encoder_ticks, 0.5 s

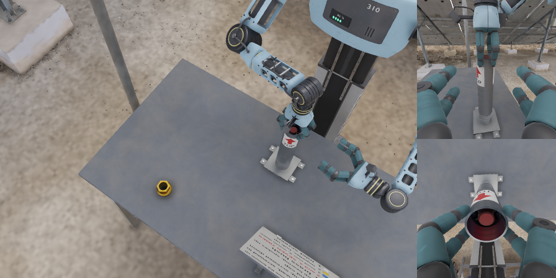R joints 46 14 -67 104 49 -107 165, 376 0 296, 0 -1 -100, -1 -100 1, 44, tips 19 -30 130, 19 30 131, -19 30 131, -19 -30 131. L joints 7 26 -7 74 115 -98 -11, 394 153 305, -13 -99 0, -99 13 0, 85, tips 18 50 131, 19 -51 131, -19 -51 131, -19 50 131. Torso joints 944. Base. Camera 1036 175 1477, -35 -29 -89, -59 81 -3
2569,2212,1287,3229,2607,835,3923,44,19,-30,130,19,30,131,-19,30,131,-19,-30,131,2126,2343,1967,2885,3360,929,1919,85,18,50,131,19,-51,131,-19,-51,131,-19,50,131,944,0,0,2048

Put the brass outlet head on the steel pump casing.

2650,2246,1207,3239,2682,899,3449,61,19,-38,131,19,39,131,-19,39,131,-19,-38,131,2125,2344,1967,2887,3361,930,1920,85,18,50,131,19,-51,131,-19,-51,132,-19,51,131,943,0,0,2048
